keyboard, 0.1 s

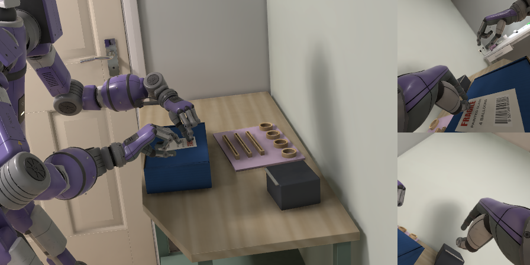R -122 644 1451, 83 50 25, 48 -86 15, 9, tips 14 30 124, 16 64 125, 7 43 74, -10 40 66. L -91 712 1670, 31 86 -41, -47 51 72, 0, tips 15 -38 124, 16 -56 125, 6 -44 74, -10 -40 66. Base. Camera 815, -3 39 92, 100 9 0

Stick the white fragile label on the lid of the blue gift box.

L> f3
